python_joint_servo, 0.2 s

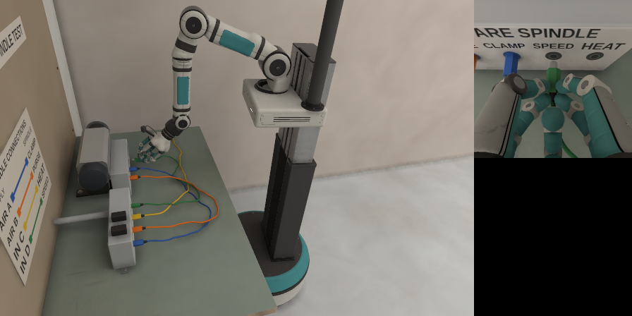R joints 1 60 117 -11 -41 144, 616 22 67, 68 11 -72, -48 -68 -56, 18, tips 0 -21 147, 19 -6 147, 7 6 145, 12 -17 93, -8 -5 144. Torso joints 863. Base. Camera 422 1256 904, -15 -82 -56, -99 14 7
arm.servo_j([0.016, 1.051, 2.047, -0.186, -0.724, 2.519])
arm.gripper.move(0.018)
arm.move_thumb(0.000, -0.021, 0.147)
arm.move_index(0.019, -0.006, 0.147)
arm.move_middle(0.007, 0.006, 0.145)
arm.move_ring(0.012, -0.017, 0.093)
arm.move_little(-0.008, -0.005, 0.144)
torso.move(0.863)
base.move(0.000, 0.000, 0.000)

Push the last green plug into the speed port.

arm.servo_j([0.018, 1.040, 2.030, -0.208, -0.664, 2.534])
arm.gripper.move(0.014)
arm.move_middle(-0.003, -0.003, 0.136)
arm.move_ring(0.012, -0.017, 0.094)
arm.move_little(0.003, 0.002, 0.136)
